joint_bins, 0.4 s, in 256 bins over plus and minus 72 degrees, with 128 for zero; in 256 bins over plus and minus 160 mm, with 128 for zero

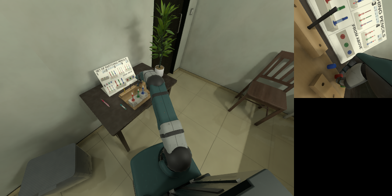R joints 4 62 61 9 -35, 838 -64 35, 23 -36 -90, 92 39 7, 1, tips 15 36 124, 16 60 126, 6 44 74. Torso joints 529. Base. Camera 14 148 728, 62 -21 -75, -32 -95 0

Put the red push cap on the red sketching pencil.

128 126 128 129 128 0 128 131 127 129 125 127 128 128 125 128 128 128 128
